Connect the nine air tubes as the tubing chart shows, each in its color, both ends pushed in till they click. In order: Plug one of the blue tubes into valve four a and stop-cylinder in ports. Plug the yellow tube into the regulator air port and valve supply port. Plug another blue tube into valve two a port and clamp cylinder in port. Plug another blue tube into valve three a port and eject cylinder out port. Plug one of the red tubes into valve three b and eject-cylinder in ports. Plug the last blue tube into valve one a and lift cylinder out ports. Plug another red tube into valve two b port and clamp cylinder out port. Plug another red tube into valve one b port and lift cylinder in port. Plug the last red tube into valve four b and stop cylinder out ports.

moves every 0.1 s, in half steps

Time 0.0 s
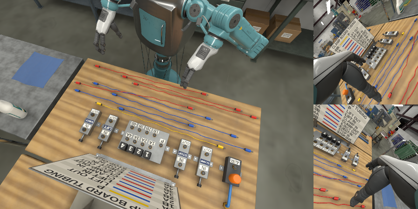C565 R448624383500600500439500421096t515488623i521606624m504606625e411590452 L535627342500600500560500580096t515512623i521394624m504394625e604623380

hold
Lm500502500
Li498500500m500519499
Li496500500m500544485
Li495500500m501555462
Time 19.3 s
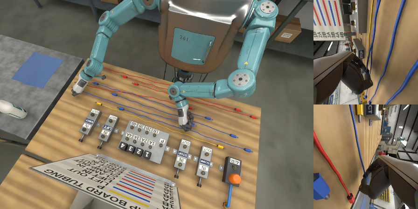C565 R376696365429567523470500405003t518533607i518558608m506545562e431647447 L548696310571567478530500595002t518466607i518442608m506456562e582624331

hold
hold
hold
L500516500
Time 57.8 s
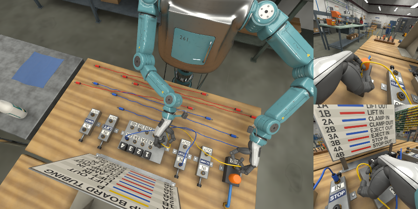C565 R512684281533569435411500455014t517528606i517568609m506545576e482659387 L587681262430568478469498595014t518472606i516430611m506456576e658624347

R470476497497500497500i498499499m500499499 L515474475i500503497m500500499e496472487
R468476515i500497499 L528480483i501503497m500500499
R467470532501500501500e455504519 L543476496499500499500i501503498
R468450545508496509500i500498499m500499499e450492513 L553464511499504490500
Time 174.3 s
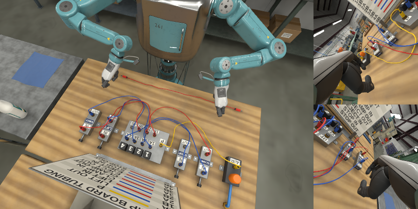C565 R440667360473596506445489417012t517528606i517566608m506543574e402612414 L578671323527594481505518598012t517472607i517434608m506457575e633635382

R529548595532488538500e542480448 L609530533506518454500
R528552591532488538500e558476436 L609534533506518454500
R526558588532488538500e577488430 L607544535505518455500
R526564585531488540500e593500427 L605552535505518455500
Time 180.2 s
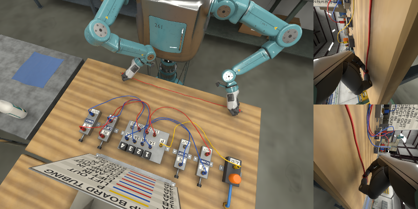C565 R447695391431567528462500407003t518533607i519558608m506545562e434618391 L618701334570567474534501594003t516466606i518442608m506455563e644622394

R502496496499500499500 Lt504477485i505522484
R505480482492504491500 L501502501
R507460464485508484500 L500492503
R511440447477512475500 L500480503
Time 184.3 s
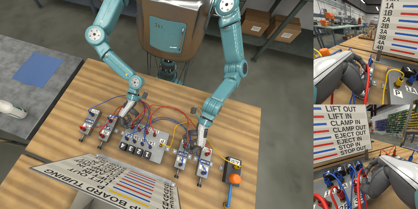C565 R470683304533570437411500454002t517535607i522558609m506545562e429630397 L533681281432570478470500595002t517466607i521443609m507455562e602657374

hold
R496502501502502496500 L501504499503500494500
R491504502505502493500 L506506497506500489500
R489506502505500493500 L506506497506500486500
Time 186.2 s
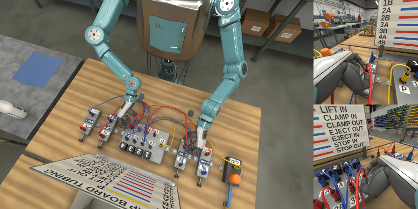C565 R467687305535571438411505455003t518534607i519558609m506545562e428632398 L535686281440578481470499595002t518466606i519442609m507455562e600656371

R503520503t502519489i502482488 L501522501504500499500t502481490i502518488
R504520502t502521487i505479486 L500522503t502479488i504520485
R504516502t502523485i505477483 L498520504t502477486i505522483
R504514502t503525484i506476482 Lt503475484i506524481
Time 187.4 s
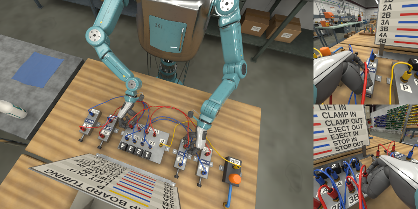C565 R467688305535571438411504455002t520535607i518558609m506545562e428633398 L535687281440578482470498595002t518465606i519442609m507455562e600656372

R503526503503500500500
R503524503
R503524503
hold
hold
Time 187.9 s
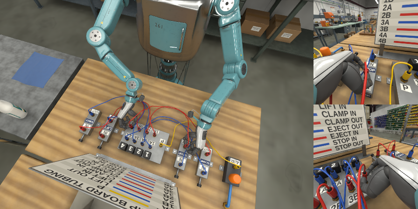C565 R467689305534571438411504455002t521535606i518558609m506545562e429634399 L535687281440578482470499595002t518465606i519442610m507455562e599656372

R503514503t500522485i505478484m500499501e501498499 L499508501t502478486i504522483m500500501
R501508501501500499500t498512494i502489492m500499505e500496497 L499506501500500500500t501489494i502511491m500501505
R500504500500500500500t497499500i500503498m500499507 L500504500t499501500i499497497m500499508
R500498500t496493500i499508499m500498509 L500500500t499507500i499492498m500501509
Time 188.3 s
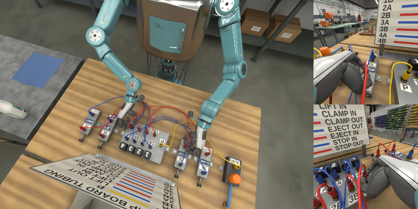C565 R467689305534571439411504455002t520535606i518559608m506544566e428633398 L535688281440578482470499595002t518465606i518441608m507456567e600656372

R500486500497500500500t496492500i499509499m500500504 L500488500500500506500t499508501i499492499m500502505
R500472497t497492500i499507500m500500502 L499476499497500511500t499507501i499493501m500501504
R509468495494500500500t500498500i500502500m500501503 L493474501495500513500t500502500i500498500
R517472492494500500500i500499501 L486476505497500514500
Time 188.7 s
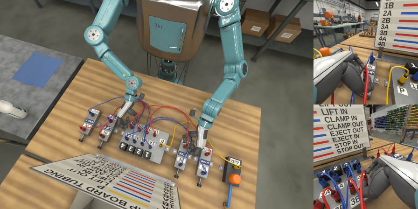C565 R467685305534570437411503455014t516526606i517567607m506544572e427631398 L534684281436574481470499595013t517473607i517433608m507457573e601657372

R529484496494500500500 L479484516497500514500i500501500
R537490502t501501500m500500501e520518498 L476490527495500513500
R535498509e518526502 L483498529
R528502510e514524503 L490502522500500503500
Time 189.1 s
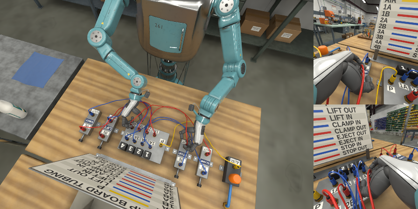C565 R474682305534568435411502455012t517528606i517566608m507544574e431634398 L529681285430568479470499595012t518473606i517433608m507456574e601659376

R514512506e510520505 L497512511
R500520500e507520507 L500520500
R493524498 L502526496501500499500
R494528500503500500500 L500530497503500497500m499500501
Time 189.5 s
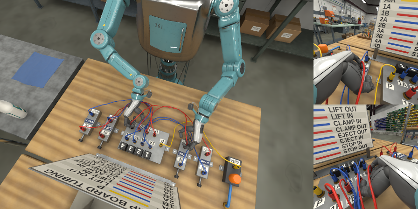C565 R475684305534568435411501455011t518528606i518566608m507544574e432638399 L529683286429567478470499595012t518473606i518434608m507457573e601660377

R496532498504500499500t500499500 L500538497506500497500
R497538500506500497500i499501500m499500501 L501544499509500498500
R497544500 L500550500
R497548500507502496500 L499556501511500498500m500499502
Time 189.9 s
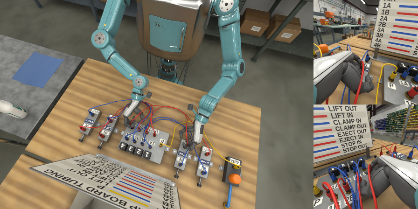C565 R475686306534568435411500454011t518528606i519565607m506544574e433638399 L530684286431568478470500595011t518472606i519435607m506457573e600660377

R497544497i498502501
Ri498503501 L499548501i498498502m501499503
hold
Ri497504501m501500502 Li497498502
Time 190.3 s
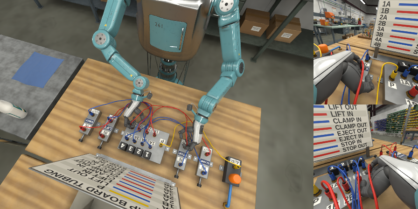C565 R475686305533569435411500455011t518528606i519565607m506543573e434639398 L530685286431569478470501595012t517472606i519435607m506457574e600661377

R497538500t499496501i496507502 L499546501t499503500i496495502
R499526499505500493500t499489502i495514501 L499536501510500502500t499509502i495488501e504500502
R499512499502500493500t497486501i493518500 L499522501508500503500t498510501i494483501
R494494497499502493500t498488499i493518499m500499501 L500506500507500505500i494483500
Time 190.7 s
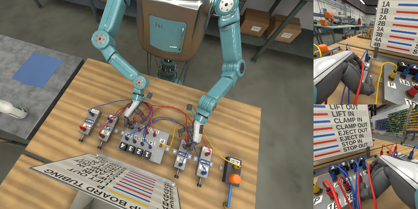C565 R475686305534569436411500454025t516518608i517572607m507544576e433639398 L529684286431569478470501595022t516480607i517430607m507456575e601660376

R489480494497502494500t499492498i493515499 L502488496505500506500i494484500m500501501
R476474489e480480502 L506480483503500506500t500501499i494486500
R471474492i499497500m500500499e477478502 L510474472i497496500m499501499
R469478504t501499498i501492501e473484509 L514482474i500506500
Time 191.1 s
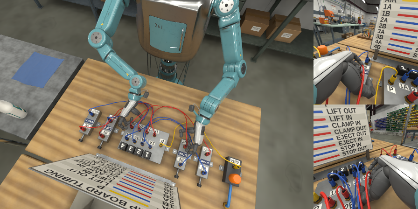C565 R471681304535568435411502454037t515512608i515586607m506543576e429636399 L530681283429568479470498595032t516483607i515414608m506457576e601658375

R469478520t501500498i501492501e462488515 L515486481i501509500m500500498
R469466537t501501497i501495500m500500499e451486523 L530484494i501509499
R468452551e442480528 L548472508i500506499
R471426551t500500498e442466528 L554454518i500502500
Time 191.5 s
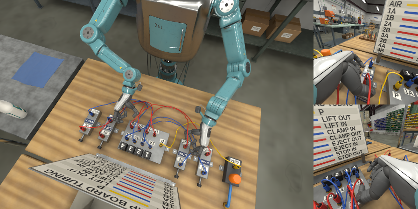C565 R465674311535568435411502455030t516515607i516578608m506543574e419632404 L537676282429567479470498595027t516483606i516424607m506457574e606655374

R469412550t500501499e444456527 L554442524i500499500
R456428564e437462544 L557436532
R441454584e428474566 L563438545500500500500
R432470594e424478583 L571442554
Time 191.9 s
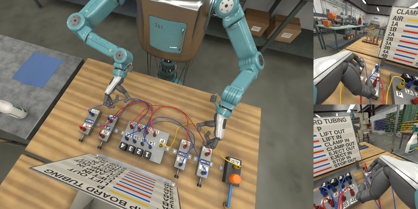C565 R456659324535568435411502455028t516517607i516577608m506543574e406625413 L549663288429567479470498595028t516483606i516423607m506457574e620648379

R433476596500500500500e431478590 L574454557
R442482582e445480585 L564464550
R455486563e461482570 L548474538
R474494534 L526486520
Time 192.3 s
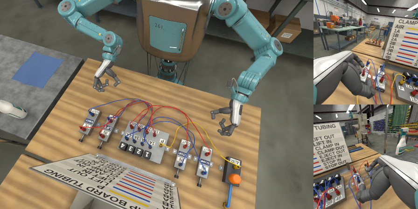C565 R443654342534567435411502455028t516517607i516577608m506543574e394621431 L562655299429567478470499595028t516483606i516423607m506457574e635637388

R491500511
hold
hold
L470502497493510490500t500503502i500497502
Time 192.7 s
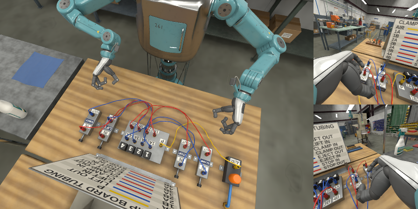C565 R442654343535568435411502455028t516517607i516577608m506543574e393620433 L563654300429567479470498595028t516483606i516423607m506457574e636636389

L441506492485522481500t499508509i499492510
L416508485477532475500t500511515i499487518
L403508483476536471500t498510514
L396508484475538469500t500507509i500496506
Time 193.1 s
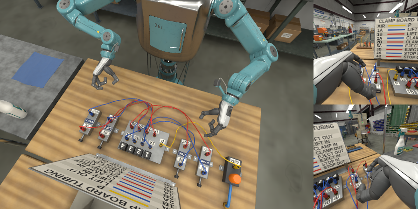C565 R442654343534568435411502455028t516517607i516577608m506543574e393620432 L548656297438576483491515598046t515494621i515409624m506457574e627641380

L395508485473540470500t502504504
L396508487473540470500
L397508485472538469500t501500500
L397508485473538468500t498500499
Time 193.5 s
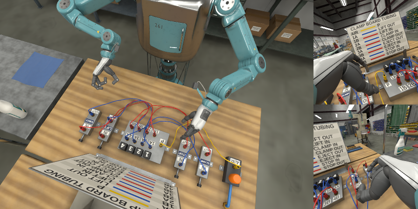C565 R442654343534568435411502455028t516517607i516577608m506543574e393620432 L526658294451586483525532591049t517497625i515410625m506457574e612644368

L396508487475538469500
L396508487473538470500t499500500
L399510487473540470500
L399510487475540469500
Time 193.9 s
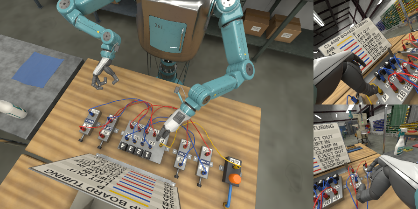C565 R442654343534568435411502455028t516517607i516577608m506543574e393620432 L505660291466591477557539572049t515497624i515410625m506457574e594642358

L399512487475538469500
L411524486477530475500
L430538485484522482500
L455548484492512491500
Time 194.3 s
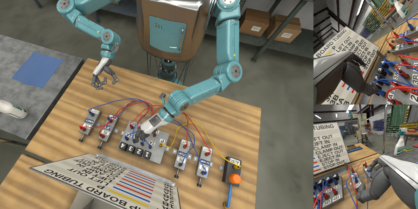C565 R442654343534568435411502455028t516517607i516577608m506543574e393620432 L486665288478593470578536551049t515497624i515410625m506457574e577637353

L475552485496506498500
L486552488
L489546488
L491542487500498500500
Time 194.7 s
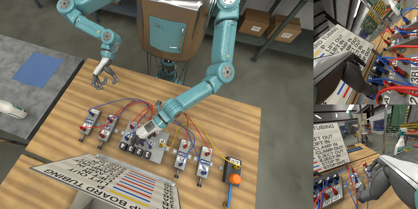C565 R442654343535568435411502455028t516517607i516577608m506543574e393620432 L482676285478592469580536548049t515497624i515410625m506457574e570639354

L492540488
L493534493
L496526493
L497514497
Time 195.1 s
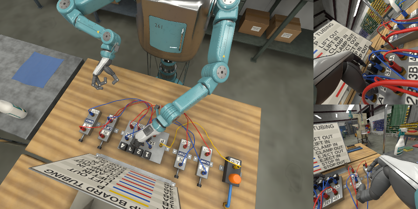C565 R442654343535568435411502455028t516517607i516577608m506543574e393620432 L481683283478592468580536549049t515497624i515410625m506457574e565640355

hold
hold
L501500499
hold
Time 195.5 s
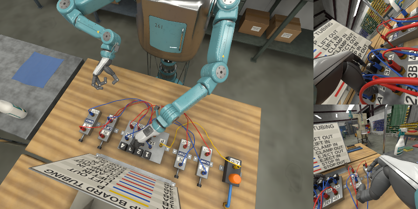C565 R442654343535568435411502455028t516517607i516577608m506543574e393620432 L481684282478592468580536549049t515497624i515410625m506457574e565640355

hold
L496500501
L491500502
L490500504
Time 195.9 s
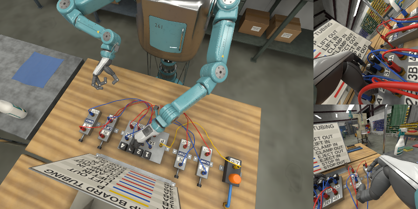C565 R442654343535568435411502455028t516517607i516577608m506543574e393620432 L480684283478592468580536549049t515497624i515410625m506457574e564640355

L490500504
L490500504
L490500504
L490500504
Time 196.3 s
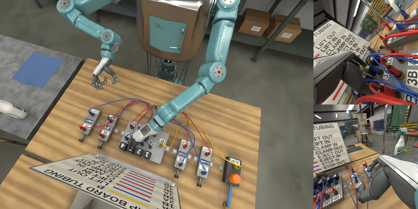C565 R442654343535568435411502455028t516517607i516577608m506543574e393620432 L477684283478592468580536549049t515497624i515410625m506457574e562640355

L490502504
L490502504
L489500502
L489500502
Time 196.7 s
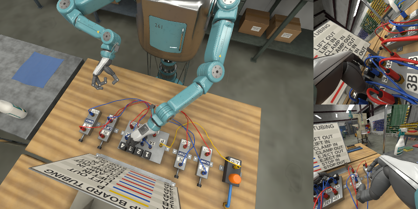C565 R442654343535568435411502455028t516517607i516577608m506543574e393620432 L475684284478592468580536549049t515497624i515410625m506457574e561640356

L490500504
L490500504
L488500505t501500500
L487500504
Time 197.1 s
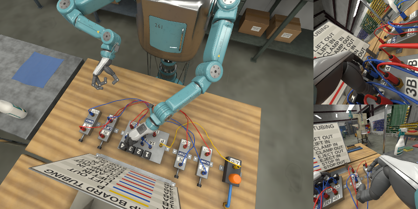C565 R442654343535568435411502455028t516517607i516577608m506543574e393620432 L473684285478592468580536549050t515499624i515410625m506457574e559640356

L487500504t501499500
L489500502
L490498504
L487498504t502496500
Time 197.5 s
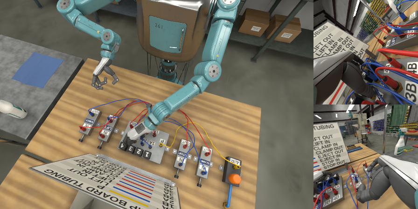C565 R442654343535568435411502455028t516517607i516577608m506543574e393620432 L471684286478592468580535549052t514501624i515410625m506457574e557640357

L486498505t502495501
L486498505
L487498504t502494501
L487498504t503494501
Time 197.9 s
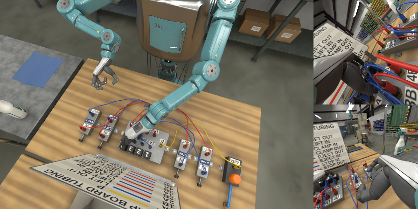C565 R442654343535568435411502455028t516517607i516577608m506543574e393620432 L469684286478592468580536549048t514496624i515410625m506457574e555639357

L490500504
hold
Lt503499500
L496502501
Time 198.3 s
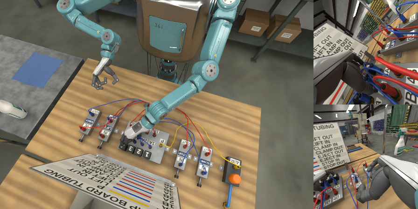C565 R442654343535568435411502455028t516517607i516577608m506543574e393620432 L468684286478592468580536549047t515495625i515410625m506457574e554639357

Lt503500500
hold
Lt502500500
Lt502501500
L500500500
L510500496e513496494
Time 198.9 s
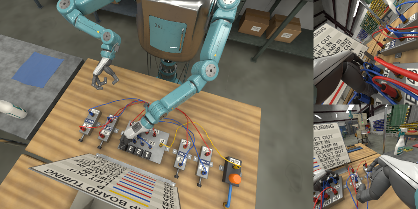C565 R442654343535568435411502455028t516517607i516577608m506543574e393620432 L468684286478592468580536548049t515497624i515410625m506457574e554639357

L523500493
L534502490
L540502488
L543494488t499500500
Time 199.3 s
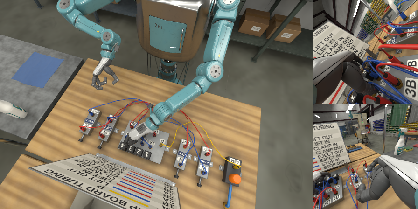C565 R442654343535568435411502455028t516517607i516577608m506543574e393620433 L474684285478592468580536549049t517497624i515410625m506457574e560639356

L540482491
L533466500
L525450510
L525434518
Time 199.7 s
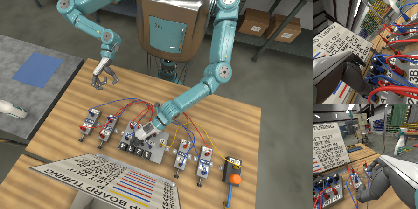C565 R442654343535568435411502455028t516517607i516577608m506543574e393620432 L481677284478592468580536549049t516497624i515410625m506457574e569639354

L527428521
L527434518
L522446515
L512468508
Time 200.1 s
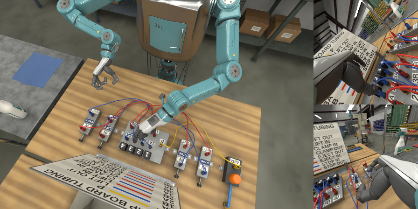C565 R442654343535568435411502455028t516517607i516577608m506543574e393620433 L487663288478592468580536549049t516497624i515410625m506457574e578636352

hold
L500500500
hold
R504500496500498500500t501503500i500497500 L503500500
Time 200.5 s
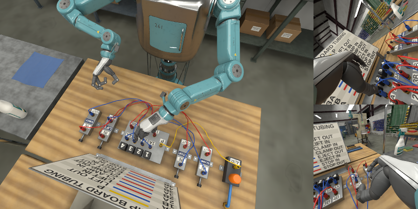C565 R442654343535568435411502454028t516517606i516577608m506543574e393620432 L487662289478592468580536549049t516497624i515410625m506457574e579636352

R520508471500484500500t501508500i501492500 L518496499
R540516442500466500500t501507500i500498500 L536492497
R558524418500452500500t500509498i501492497m500500498 L555486496
R567526404501446499500t500500499i500496500m500501500e530496441 L570482496e562484503
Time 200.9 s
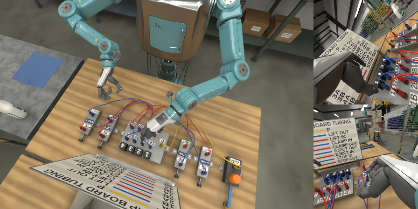C565 R452658331550568447426502433016t517526606i517570606m506543573e395622427 L496660288478592468580536549049t516497624i515410625m506457574e585635353

R571528397501442499500t500498500i500496501m500500501e540486425 L577482495
R571526400500442500500t501500501i500498502m500500501e551478419 L575482496
R555520423500456500500 L558488499
R535510449499472499500t500503500i500499499 L538492500
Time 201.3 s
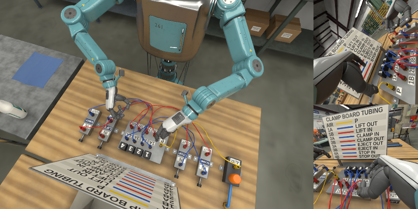C565 R466663313566568468454503411014t517526606i517567608m506543574e405618412 L510657288478592468580536549049t516497624i515410625m506457574e598632354

R524510464499478499500t501508497i502490496m500500498 L527496503
R524510464500480500500t500501500i500499500m499500500 L524496503
R526510463500480500500t500504499i500496499m500500499 L527498500
R526510463500480500500t500498502i499504502m500500501e544478460 L530498500
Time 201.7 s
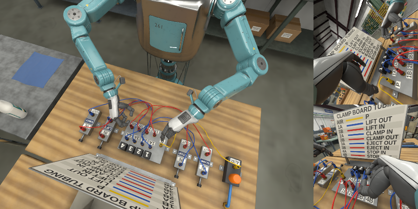C565 R471665306570568479468504405008t517530605i518563607m506543573e413612403 L516656288478592468580536549049t516497624i515410625m506457574e603631356

R526514466499482501500t500498501e543516469 L534496502
R533522470500480500500e545556478 L537496505
R535526473500478500500e553576481 L541496503
R536532478500478500500i500501500e560574483 L548498505
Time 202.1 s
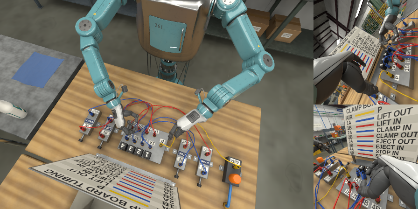C565 R478670300573568489482504402012t517528606i517565608m506543574e423621397 L524655289478592468580536549049t516497624i515410625m506457574e609630358

R539542489500482500500e560560486 L561498507
R541548498500488500500 L572496510
R538542500 L577494511
R533536500499498501500 L572498510
